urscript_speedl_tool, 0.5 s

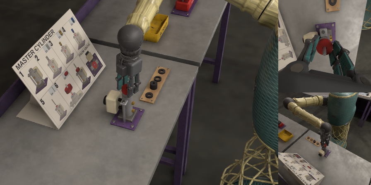R -43 1064 1208, -6 100 6, 73 8 -68, 40. Base. Camera 1227, 0 67 74, 100 0 0

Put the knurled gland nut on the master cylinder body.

speedl(in_tool([-0.001, -0.007, 0.021, -0.01, -0.01, 0.00]), a=5)
rq_move(253)
set_base([0.000, 0.000, 0.000])
